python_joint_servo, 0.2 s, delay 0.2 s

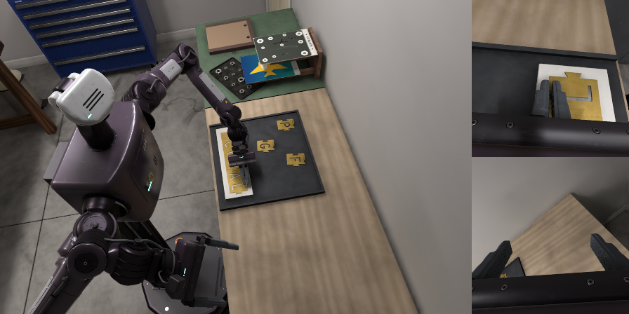R joints 74 106 -21 143 -74 14 -14, 404 -309 1432, 79 11 -60, -20 -88 -42, 110. L joints 44 74 -93 101 -19 22 -147, 373 207 946, 17 -74 -65, -98 -22 0, 3. Torso joints 918. Base. Camera 523 -518 2194, -13 56 -82, 99 8 -10
right.servo_j([1.284, 1.856, -0.358, 2.492, -1.287, 0.248, -0.243])
right.gripper.move(0.110)
left.servo_j([0.773, 1.288, -1.623, 1.769, -0.326, 0.392, -2.563])
left.gripper.move(0.003)
torso.move(0.918)
base.move(0.000, 0.000, 0.000)

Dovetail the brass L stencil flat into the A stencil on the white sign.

left.servo_j([0.774, 1.287, -1.623, 1.769, -0.328, 0.392, -2.561])
left.gripper.move(0.015)
